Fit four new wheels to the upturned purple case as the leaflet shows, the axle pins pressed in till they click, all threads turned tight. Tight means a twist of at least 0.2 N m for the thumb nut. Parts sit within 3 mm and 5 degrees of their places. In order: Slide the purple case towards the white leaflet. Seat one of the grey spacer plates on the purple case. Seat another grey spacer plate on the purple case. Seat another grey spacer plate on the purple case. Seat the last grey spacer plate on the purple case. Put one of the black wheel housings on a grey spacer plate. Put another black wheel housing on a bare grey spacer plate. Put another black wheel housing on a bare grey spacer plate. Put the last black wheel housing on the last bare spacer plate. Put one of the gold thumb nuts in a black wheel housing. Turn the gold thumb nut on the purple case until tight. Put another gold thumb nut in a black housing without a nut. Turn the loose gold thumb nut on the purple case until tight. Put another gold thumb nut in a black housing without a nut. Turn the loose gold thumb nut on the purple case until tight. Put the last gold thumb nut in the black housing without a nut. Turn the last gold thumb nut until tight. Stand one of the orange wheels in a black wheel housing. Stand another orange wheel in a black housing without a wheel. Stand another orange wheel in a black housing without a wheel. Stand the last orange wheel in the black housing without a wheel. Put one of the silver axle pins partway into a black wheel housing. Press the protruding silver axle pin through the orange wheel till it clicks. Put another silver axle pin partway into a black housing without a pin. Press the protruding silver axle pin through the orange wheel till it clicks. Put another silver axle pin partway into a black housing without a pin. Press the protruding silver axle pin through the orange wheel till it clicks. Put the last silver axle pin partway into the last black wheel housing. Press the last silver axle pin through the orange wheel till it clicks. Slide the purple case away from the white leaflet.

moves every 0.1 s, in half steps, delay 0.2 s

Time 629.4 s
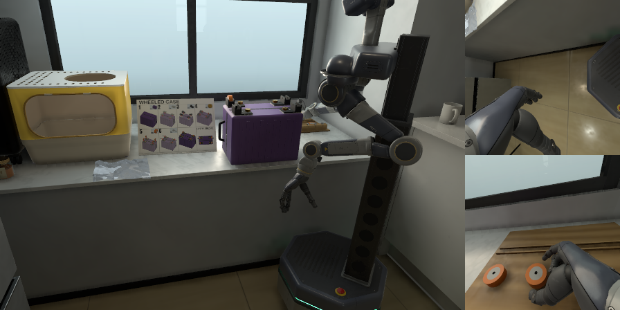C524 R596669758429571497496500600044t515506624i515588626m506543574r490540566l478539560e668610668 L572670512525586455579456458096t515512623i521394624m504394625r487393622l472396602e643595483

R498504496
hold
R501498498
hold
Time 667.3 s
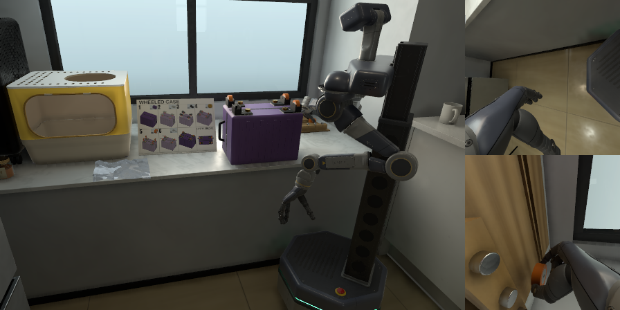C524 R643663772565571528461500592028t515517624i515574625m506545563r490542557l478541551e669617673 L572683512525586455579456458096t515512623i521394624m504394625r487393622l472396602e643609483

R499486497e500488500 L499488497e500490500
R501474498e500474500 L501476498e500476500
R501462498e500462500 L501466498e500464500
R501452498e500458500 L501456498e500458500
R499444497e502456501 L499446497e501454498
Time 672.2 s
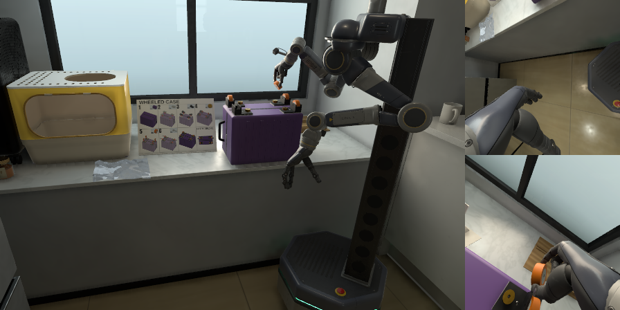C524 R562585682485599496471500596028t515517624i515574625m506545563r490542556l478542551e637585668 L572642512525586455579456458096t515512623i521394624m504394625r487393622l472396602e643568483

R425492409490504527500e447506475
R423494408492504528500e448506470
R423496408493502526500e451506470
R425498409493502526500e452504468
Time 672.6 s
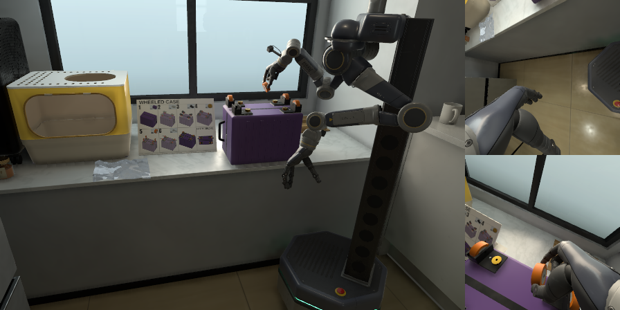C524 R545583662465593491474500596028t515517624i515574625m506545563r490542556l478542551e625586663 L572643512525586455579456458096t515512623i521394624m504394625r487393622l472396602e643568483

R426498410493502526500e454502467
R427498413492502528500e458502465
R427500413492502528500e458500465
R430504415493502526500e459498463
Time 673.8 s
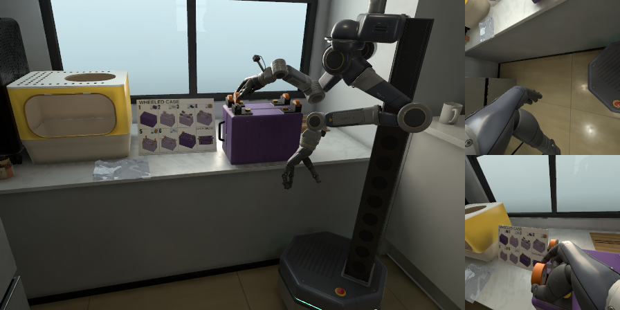C524 R511589625433572484477500597028t515517624i515574625m506545563r490542556l478542551e608588647 L572643512525586456579456458096t515512623i521394624m504394625r487393622l472396602e643568483

hold
hold
R503498499
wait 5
R503498502
hold
hold
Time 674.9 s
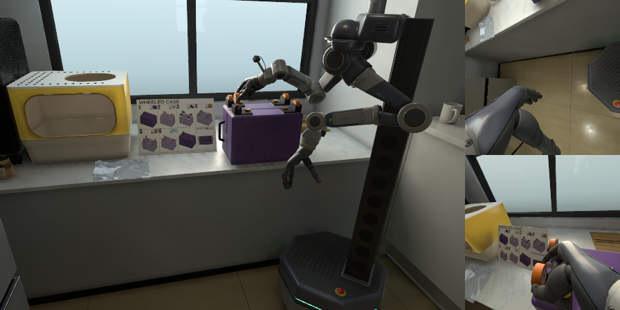C524 R511589625433572484477500597028t515517624i515574625m506545563r490542556l478542551e609588647 L572643512525586456579456458096t515512623i521394624m504394625r487393622l472396602e643568483

R503500499
hold
R503502499
R503504499501500503500
R504506500
R504508500501500503500
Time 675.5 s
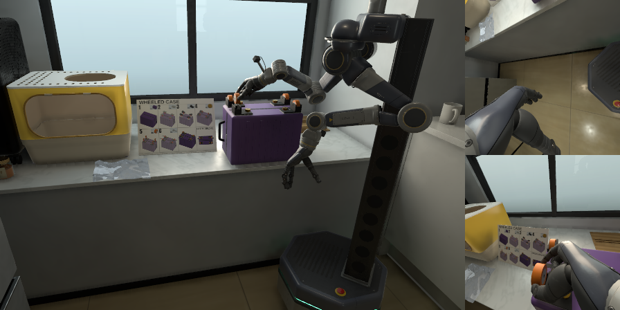C524 R511590625432572484477500597028t515517624i515574625m506545563r490542556l478542551e609589647 L572643512525586456579456458096t515512623i521394624m504394625r487393622l472396602e643568483

R503508499
R502508501499500502500
R502508501
R503508502
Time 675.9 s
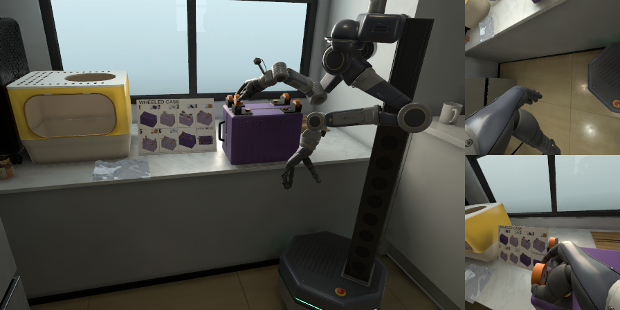C524 R511592625431571484477500597028t515517624i515574625m506545563r490542556l478542551e611590646 L572643512525586456579456458096t515512623i521394624m504394625r487393622l472396602e643568483

R503506499
R503506499
hold
hold
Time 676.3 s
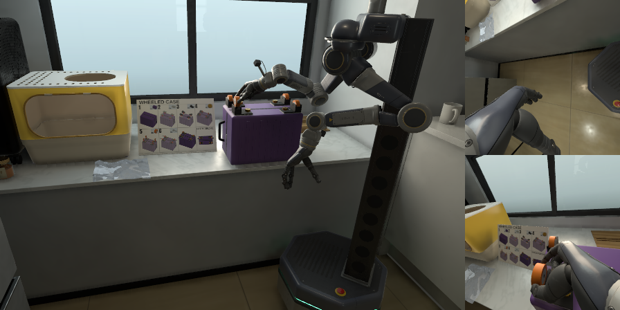C524 R511593625431571484477500597028t515517624i515574625m506545563r490542556l478542551e612591646 L572643512525586456579456458096t515512623i521394624m504394625r487393622l472396602e643568483

hold
R503504499
R503510499
R503514499
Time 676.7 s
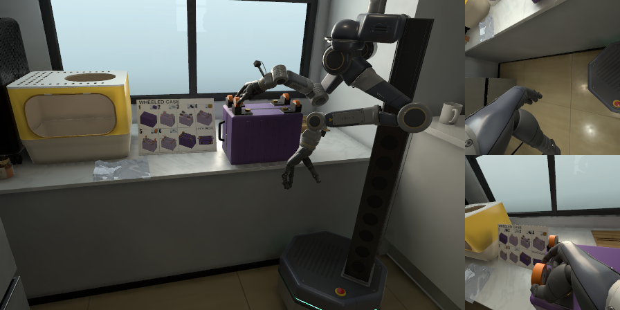C524 R511594625431571484477500597028t515517624i515574625m506545563r490542556l478542551e612591646 L572643512525586456579456458096t515512623i521394624m504394625r487393622l472396602e643568483

R502516501
R502516501
R504516500e508502502
R504512500
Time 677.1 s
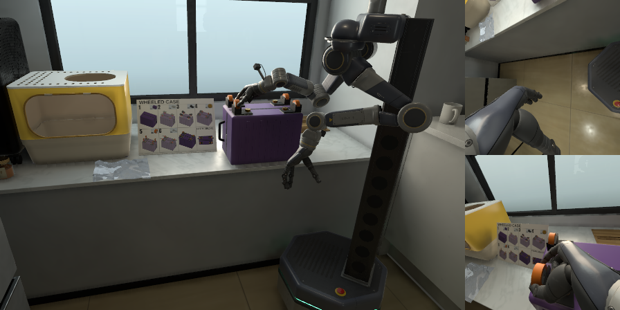C524 R511599625431571484477500597028t515517624i515574625m506545563r490542556l478542551e614592645 L572643512525586456579456458096t515512623i521394624m504394625r487393622l472396602e643568483

R503506499
R503502499
hold
hold
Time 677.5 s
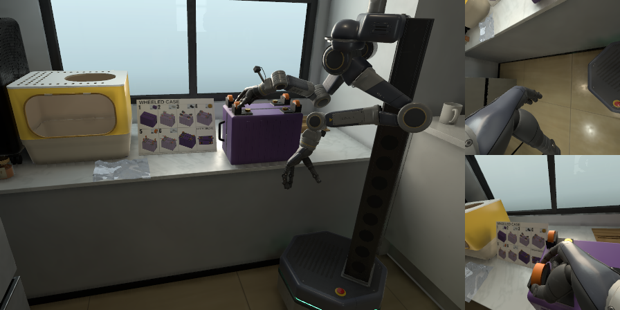C524 R512600625431571484477500597028t515517624i515574625m506545563r490542556l478542551e615592645 L572643512525586456579456458096t515512623i521394624m504394625r487393622l472396602e643568483

R503500499499500502500t501509499i501491499
Rt499500500i499500500
Rt500499500i500501500
Rt500497500i500503500
Rt500496500i500503500
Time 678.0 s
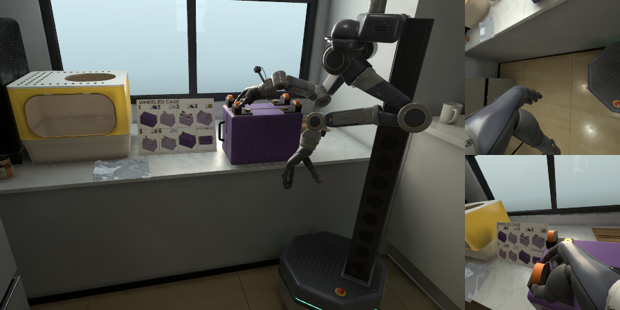C524 R512600625431570484477500597031t514515625i515576626m506545563r490542556l478542551e615593645 L572643512525586456579456458096t515512623i521394624m504394625r487393622l472396602e643568483

Rt500493500i500508500m500499503r500499502l500499501
R503496499t500492500i500510500m500499507r500497503l501497503
R504490500t500495500m500498507r500499506l500499504
R506482501501500498500m500500506r500499504l500499503
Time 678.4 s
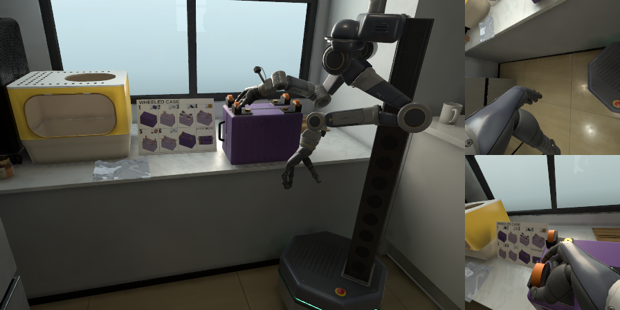C524 R512600625431570484477500597041t514508625i515584626m506544566r490541558l478541552e615593645 L572643512525586456579456458096t515512623i521394624m504394625r487393622l472396602e643568483

R510474504m500500505r500500503l501499506
R512462503r500500502
R515458502r500500502
R513466501r500500502
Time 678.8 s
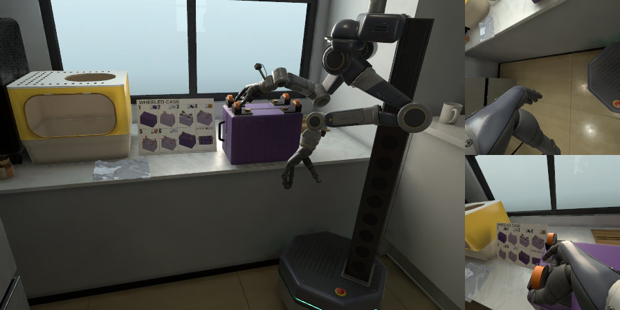C524 R513595625431571484477500597044t514506625i515587626m506543573r490540563l479539558e614592646 L572643512525586456579456458096t515512623i521394624m504394625r487393622l472396602e643568483

R509476501r500500502
R504486500r500500502
hold
hold
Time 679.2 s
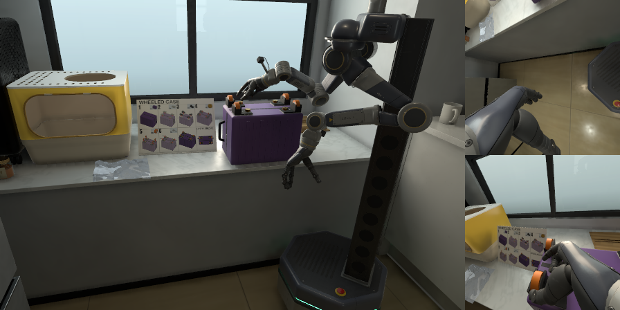C524 R515589626431571484477500597044t514506625i515587626m506544574r490540565l479539559e613591647 L572643512525586456579456458096t515512623i521394624m504394625r487393622l472396602e643568483

R508490514499500497500t501503500i500497500e497494512
R516480531502500492500t501510500i500489500e499490521
R528474557504498486500t500510500i500489500e505488529
R539472582504498479500t500510500i500489500e513484536
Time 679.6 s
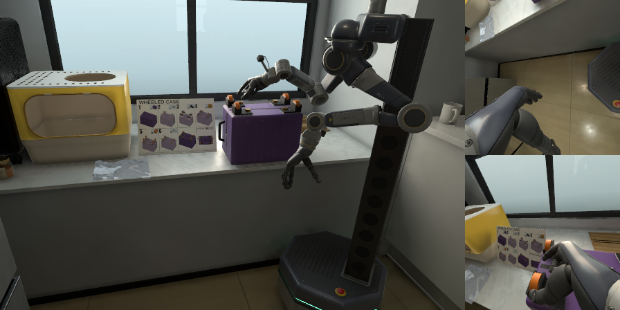C524 R516587629433573484477500597039t515510625i515583626m506544574r490540566l479539559e613590649 L572643512525586456579456458096t515512623i521394624m504394625r487393622l472396602e643568483

R548478598507498474500t500509500e519484542
R556484603508496472500t500508500i500494500e525484544
R563492604506496471500t500500499i500495499e532488543
R566492602508496472500t501506498i501489498m500500498r500500498l500501499e536486541
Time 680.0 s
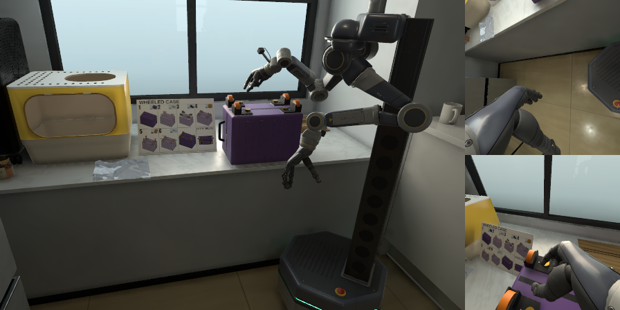C524 R526584649448584487475500597021t515522625i515572626m506544574r490540566l479539559e617587657 L572643512525586456579456458096t515512623i521394624m504394625r487393622l472396602e643568483

R570498600508498472500t500502500i500497500m500500501r500500501l500501500e540486539
R571500598508498472500t501509499i501494499m500500499r500500499l500500499
R575504596508496472500t499500501i499504501m500500501r500500501l500500501
R579506593510496473500m500500501
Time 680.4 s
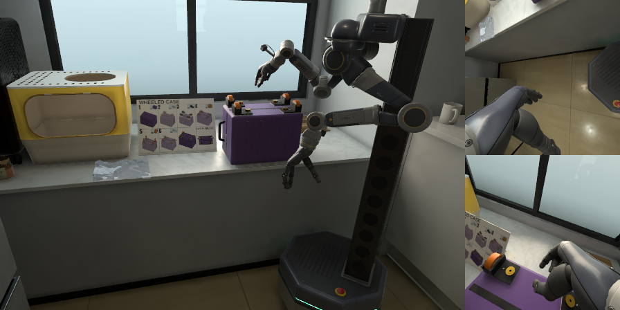C524 R544583674470595491472500596011t516528624i516564625m506543573r490540565l479539559e626584666 L572643512525586456579456458096t515512623i521394624m504394625r487393622l472396602e643568483

R583510591510498473500e553490528
R585512587508498472500t500498500e554488526
R587514584510498473500i500501500e557490518
R589516581510498473500
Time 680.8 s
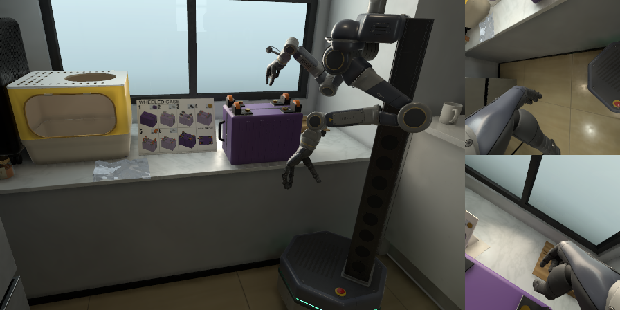C524 R563586694490599496470500595016t515525624i515569626m506543574r490540566l479539560e637582671 L572642512525586456579456458096t515512623i521394624m504394625r487393622l472396602e643568483

R590518579510498473500
R591522577509496475500
R593524574509496475500e562498498
R594526572510498476500e561498496
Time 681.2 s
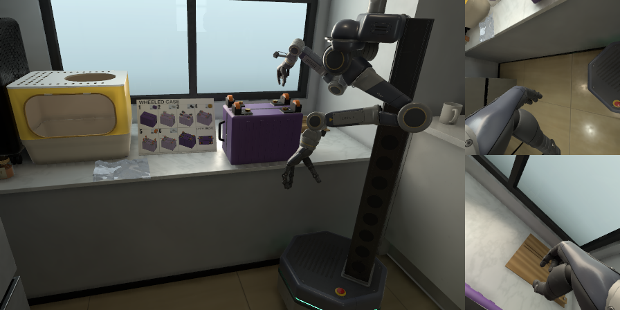C524 R580590710507600502468500595017t515524624i515569626m506543574r490540566l479539560e650582672 L572642512525586456579456458096t515512623i521394624m504394625r487393622l472396602e643568483

R596530569510498476500e558500489
R596534566510498476500e557504484
R597538564510498476500e555504480
R596544561510496476500
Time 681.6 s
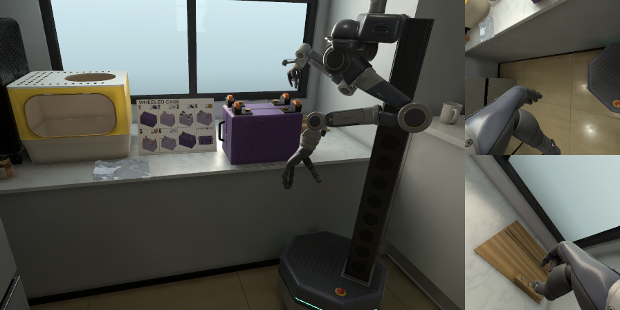C524 R602597726526596509466500594017t515524624i515569626m506543574r490540566l479539560e663582670 L572642512525586456579456458096t515512623i521394624m504394625r487393622l472396602e643568483

R598548558509496477500
R597552555509498477500
R594558553509498477500e539508470
R590566548509498477500e535506470
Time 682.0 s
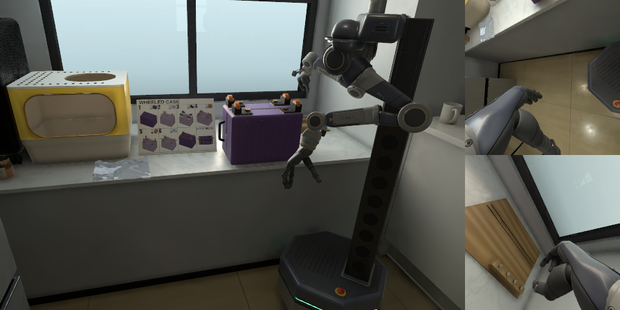C524 R624607740542589516464500593017t515524624i515569626m506543574r490540566l479539560e673584664 L572642512525586455579456458096t515512623i521394624m504394625r487393622l472396602e643568483

R586572544510498480500e526510469
R579580539508498484500e518512471
R571590534507498485500e509514475
R560596528508498486500e500514481
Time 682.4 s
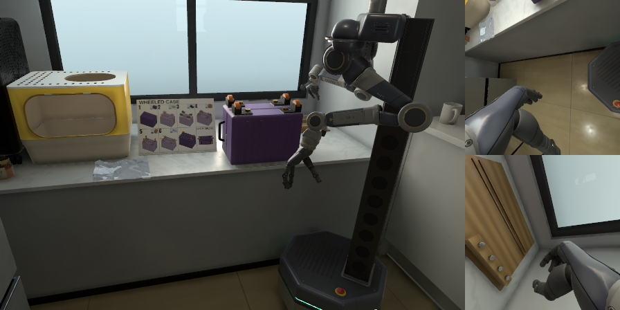C524 R643623750555581521463500593017t515524624i515569626m506543574r490540566l479539560e679586658 L572642512525586455579456458096t515512623i521394624m504394625r487393622l472396602e643568483

R545602518506498490500e490514487
R532602513504498493500e483514494
R516582508e481510500
R505554503503500499500e485506502
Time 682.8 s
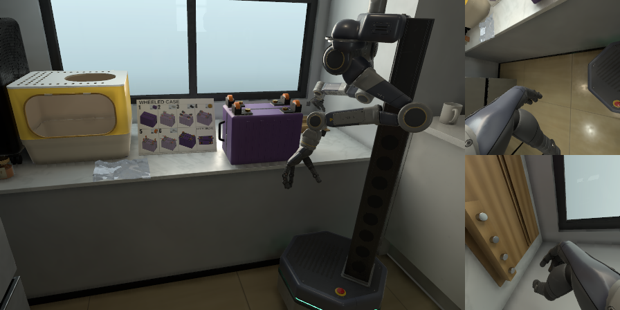C524 R655645755561575525462501592017t515524624i515569626m506543574r490540566l479539560e677588656 L572642512525586456579456458096t515512623i521394624m504394625r487393622l472396602e643568483

R500524500
R499506497
hold
hold
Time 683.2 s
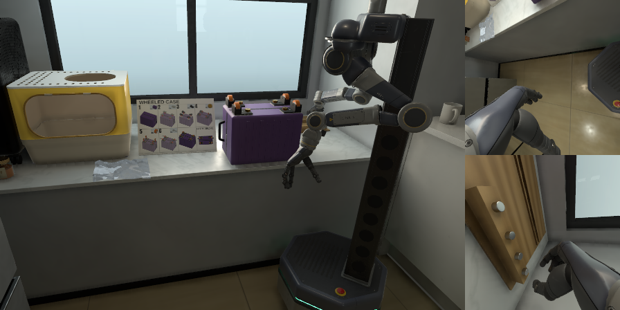C524 R656653756562574526462500592017t515524624i515569626m506543574r490540566l479539560e675589656 L572642512525586455579456458096t515512623i521394624m504394625r487393622l472396602e643568483

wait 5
R498498499
hold
hold
R499498497
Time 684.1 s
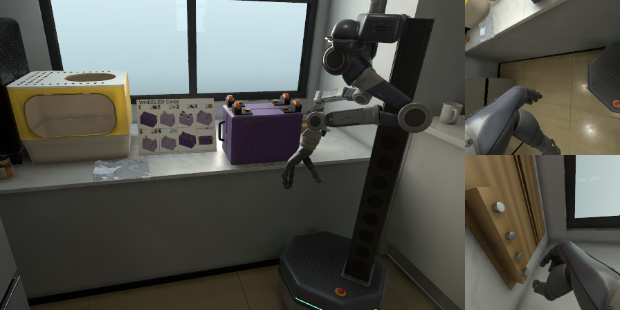C524 R655653756562575526462500592017t515524624i515569626m506543574r490540566l479539560e675589656 L572642512525586455579456458096t515512623i521394624m504394625r487393622l472396602e643568483

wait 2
R503506499
R504516500
R506526501
R506530501
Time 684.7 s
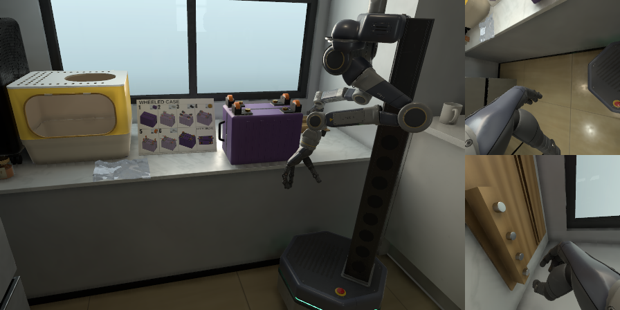C524 R656654756562575526462500592017t515524624i515569626m506543574r490540566l479539560e674589656 L572642512525586455579456458096t515512623i521394624m504394625r487393622l472396602e643568483

R507530500
R507526500
R507518500
R503510499
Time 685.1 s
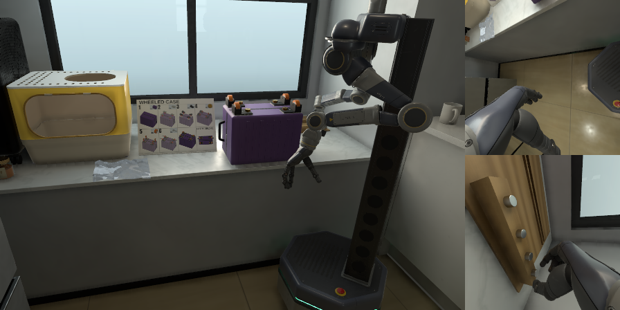C524 R657661756562574526462500592017t515524624i515569626m506543574r490540566l479539560e672590657 L572642512525586455579456458096t515512623i521394624m504394625r487393622l472396602e643568483

R501504498
hold
hold
R500498500
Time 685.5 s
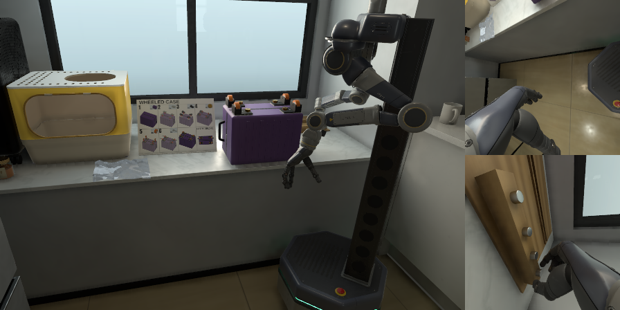C524 R658663756562574526462500592017t515524624i515569626m506543574r490540566l479539560e671590657 L572642512525586455579456458096t515512623i521394624m504394625r487393622l472396602e643568483

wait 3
Rt500505500i500495500
hold
Rt500505500i500494500
Rt500504500i500494500
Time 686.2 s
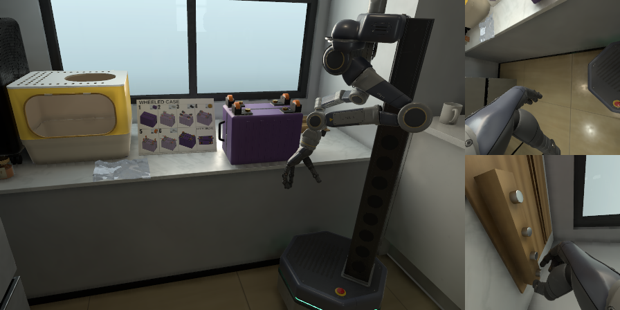C524 R658663757562575526462500592014t515526624i515567626m506543574r490540566l479539560e671590658 L572642512525586455579456458096t515512623i521394624m504394625r487393622l472396602e643568483

Rt500504500
Rt500504500
Rt500502500i501496499
Rt500506498i501491497m500500498r500500498l500500498
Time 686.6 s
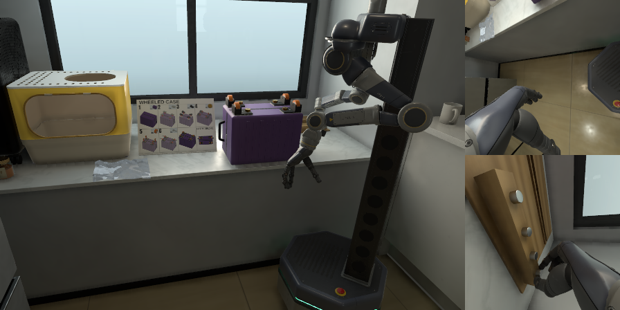C524 R658663757562574526462500592005t515532624i515561626m506543574r490540566l479539560e671590658 L572642512525586455579456458096t515512623i521394624m504394625r487393622l472396602e643568483

Rt500505498i501492498m500500497r500500497
Rm500500497r500500497l501500497
Rt501505499m500500497r500500497
Ri501493498m500500497r500500497l501501498
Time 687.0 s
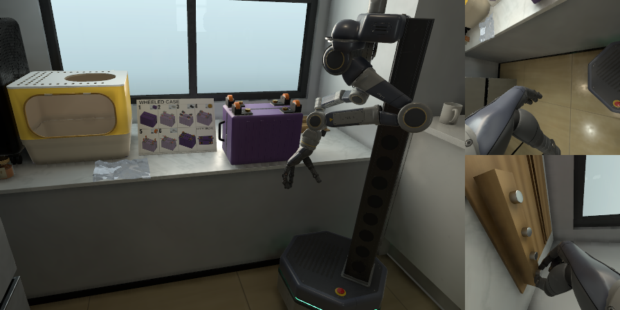C524 R658663757562574526462500592004t515533624i516559626m506544572r490540564l478539558e671590658 L572642512525586455579456458096t515512623i521394624m504394625r487393622l472396602e643568483

Rm500500497l500500498
Rt500504499i501494498m500500497r500501498l500500498
Rl500501498
Rt500503499i501495498l500501499
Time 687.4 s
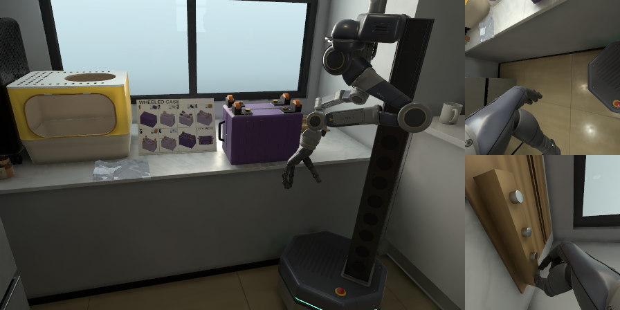C524 R658663757562574526462500592004t515533624i516559626m507544568r490540560l479540555e671590658 L572642512525586455579456458096t515512623i521394624m504394625r487393622l472396602e643568483

hold
Rl500500501
Rt500505499i501493498
Ri501492498r500501499l501500500
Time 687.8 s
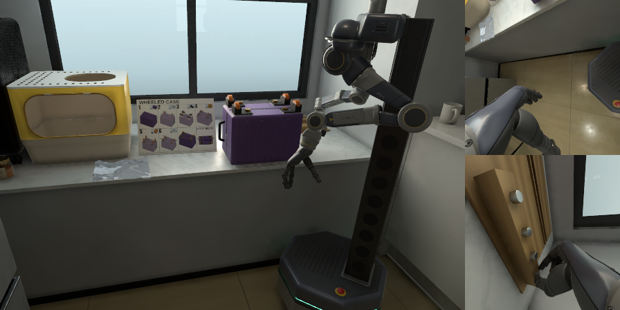C524 R658663757562574526462500592004t515533624i516560625m507544567r490541560l478541554e671590658 L572642512525586455579456458096t515512623i521394624m504394625r487393622l472396602e643568483

Rm500500499l500500499
R501496498t501505499
R501488498l500500499
R501480498i501493498
R499472497t500504499i501494499
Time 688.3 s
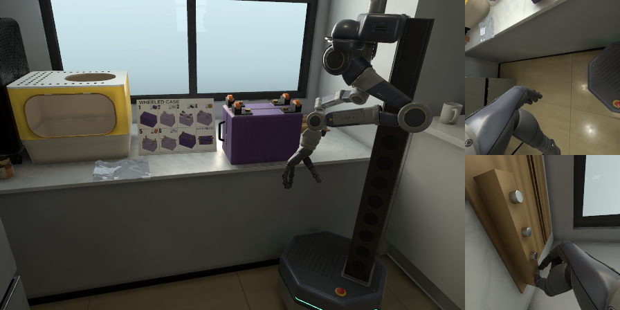C524 R658662757562575526462500592004t515533624i516559626m507544566r490542559l478541554e672590657 L572642512525586455579456458096t515512623i521394624m504394625r487393622l472396602e643568483

R499468497i501495499r500500501l501500501
R501468498t500503499m500500501
R501470498
R501474498
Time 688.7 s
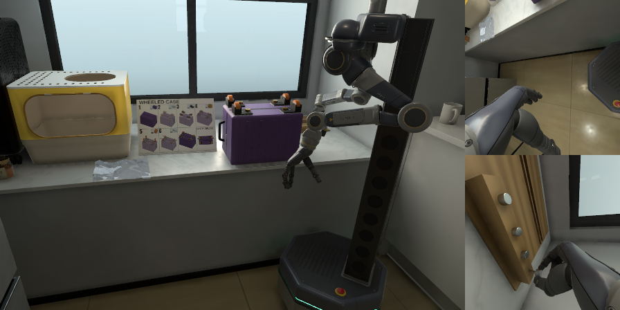C524 R658656757561575526462500592004t515532624i516559626m507544566r490542559l479541554e674590656 L572642512525586455579456458096t515512623i521394624m504394625r487393622l472396602e643568483

R499482497i500496499m500500501r500500501
Rt500503499i500497499m500500502l500499501
Ri500498499r500499502l500499502
Rt500502500m500500502
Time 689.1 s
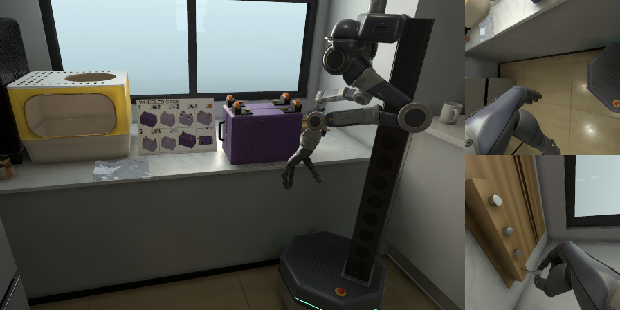C524 R658652756562574526462500592005t515532624i516559626m507544568r490542560l479540555e675590655 L572642512525586455579456458096t515512623i521394624m504394625r487393622l472396602e643568483

R498498499t500505499i501496499
R490494496498496499500e505494503
R479490492494492501500i501495499m500500499r499500499l500500499e508494502
R456482480489486503500e510494499
